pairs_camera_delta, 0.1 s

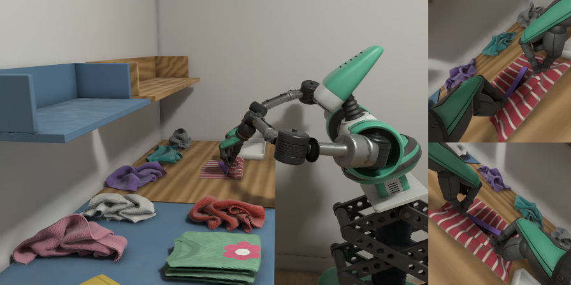R 89 51 1762, -1 99 11, -99 0 -10, 0, tips 14 39 125, 25 47 125, 5 50 126, -10 43 56, -22 42 51. L 66 82 1634, 3 94 35, 92 11 -38, 0, tips 14 -45 123, 23 -48 125, 4 -45 124, -10 -42 56, -22 -41 51. Base. Camera 511, 0 -97 -23

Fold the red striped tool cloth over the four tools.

R: position x=+10 y=-11 z=-3 rotation rx=-0.1 ry=-0.1 rz=+0.5 grip=+1 thumb thumb_x=+4 thumb_y=+24 thumb_z=-10 index index_x=-5 index_y=-10 index_z=-5 middle middle_x=+0 middle_y=-13 middle_z=-7 ring ring_x=+0 ring_y=+0 ring_z=+0 little little_x=+1 little_y=-1 little_z=+0 | L: position x=+9 y=-10 z=-3 rotation rx=+0.2 ry=-0.1 rz=+0.5 thumb thumb_x=+2 thumb_y=-11 thumb_z=-5 index index_x=-2 index_y=+5 index_z=-2 middle middle_x=+2 middle_y=+2 middle_z=-2 ring ring_x=+0 ring_y=-1 ring_z=-1 little little_x=+0 little_y=+0 little_z=+0 | base forward=+0 left=+0 turn_left=+0.0
